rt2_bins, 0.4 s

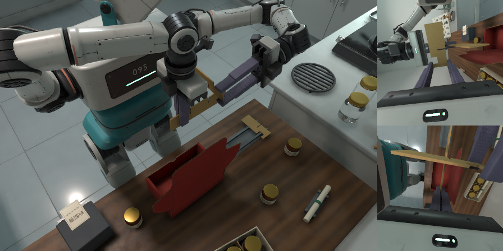R 340 2 344, 0 0 -100, 100 0 0, 2. L 392 87 425, -3 -98 -20, -1 20 -98, 45. Base. Camera 731 -290 928, -49 39 -78, 63 78 0

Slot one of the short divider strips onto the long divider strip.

0 128 128 128 128 128 128 255 127 86 115 93 126 132 182 128 128 128
